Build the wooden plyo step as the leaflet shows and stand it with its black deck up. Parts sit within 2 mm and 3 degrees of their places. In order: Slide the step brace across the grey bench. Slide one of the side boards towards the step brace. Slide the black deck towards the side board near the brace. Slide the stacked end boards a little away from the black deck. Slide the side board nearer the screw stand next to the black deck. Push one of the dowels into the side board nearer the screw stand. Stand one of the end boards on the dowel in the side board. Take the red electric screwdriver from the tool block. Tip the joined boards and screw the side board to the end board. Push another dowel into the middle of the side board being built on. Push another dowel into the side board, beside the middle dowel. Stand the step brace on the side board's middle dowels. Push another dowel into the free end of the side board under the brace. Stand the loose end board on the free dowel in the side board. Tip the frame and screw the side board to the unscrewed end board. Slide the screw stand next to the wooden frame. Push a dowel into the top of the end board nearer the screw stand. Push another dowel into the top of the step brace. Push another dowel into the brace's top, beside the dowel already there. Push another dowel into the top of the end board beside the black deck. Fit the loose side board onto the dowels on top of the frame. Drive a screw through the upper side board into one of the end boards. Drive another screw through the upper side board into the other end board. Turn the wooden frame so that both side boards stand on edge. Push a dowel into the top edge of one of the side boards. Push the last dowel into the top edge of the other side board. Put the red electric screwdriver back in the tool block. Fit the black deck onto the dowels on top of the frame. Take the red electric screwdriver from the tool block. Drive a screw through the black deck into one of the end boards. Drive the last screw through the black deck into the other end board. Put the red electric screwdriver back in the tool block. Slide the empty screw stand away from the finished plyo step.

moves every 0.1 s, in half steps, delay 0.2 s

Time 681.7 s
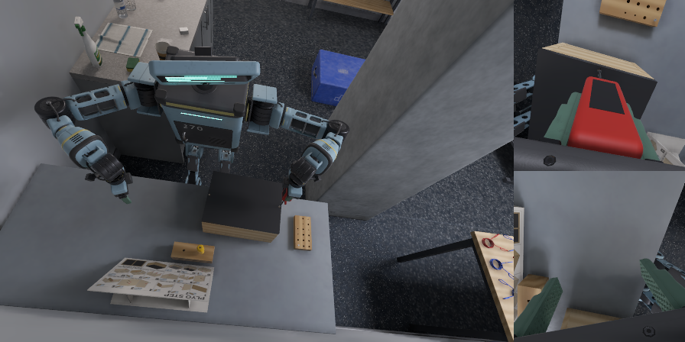C560 R401749353500600500465500594090e343696403 L568735356499600500493500400042e617697415

hold
hold
hold
hold
hold
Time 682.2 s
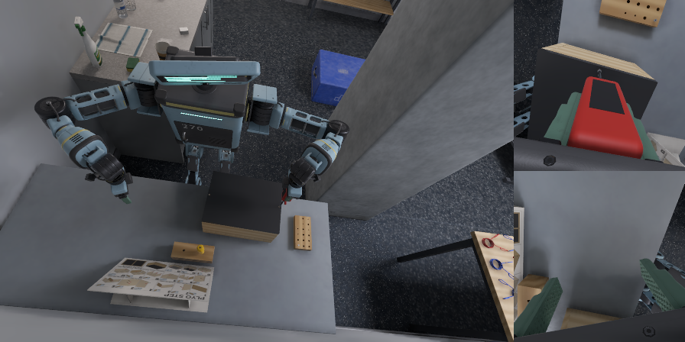C560 R401749353500600500465500594090e343696403 L568735356500600500493500400042e617697415

hold
L502518500
hold
hold
L502518498
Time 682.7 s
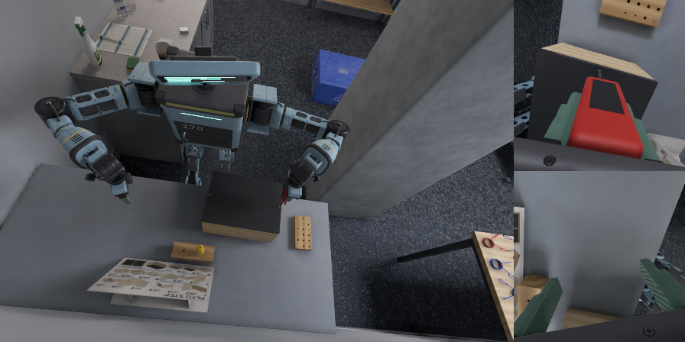C560 R401749353500600500465500594090e343696403 L568736356500600500493499400042e617697415

hold
L500520500
hold
hold
L502520498
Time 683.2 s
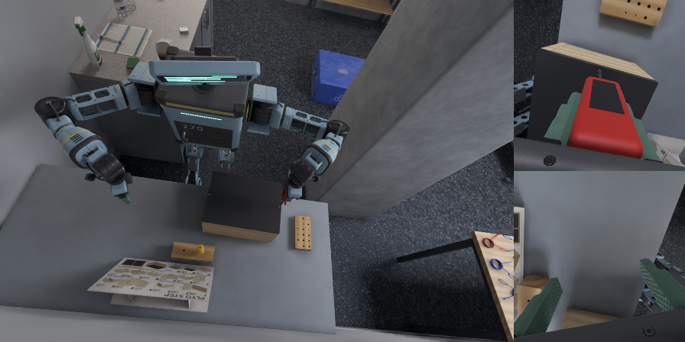C560 R401749353500600500465500594090e343696403 L568736356500600500493500400042e617697415

hold
L502520500
hold
L502522500
hold
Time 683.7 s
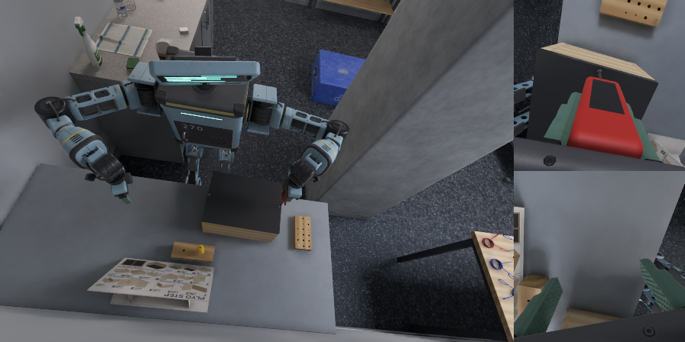C560 R401749353500600500465500594090e343696403 L568736356500600500493500400042e617697415

hold
L502522498
hold
L500522500
L500522500
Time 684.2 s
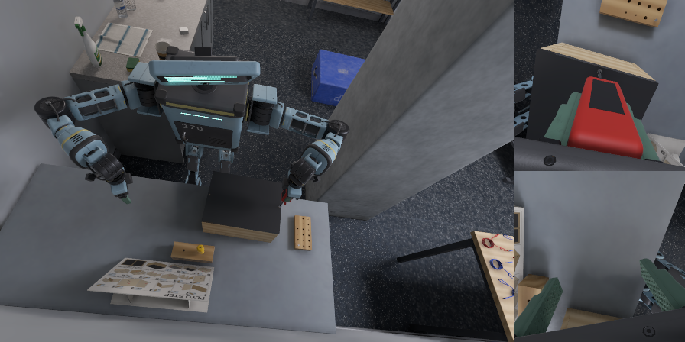C560 R401749353500600500465500594090e343696403 L568737356499600500493500400042e617697415

hold
L502522498
L502524498
hold
L502524500
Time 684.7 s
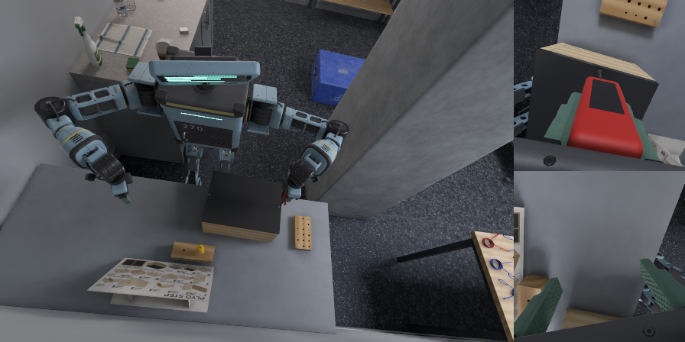C560 R401749353500600500465500594090e343696403 L568737356500600500493500400042e617697415

hold
L502524500
hold
L502526498
hold
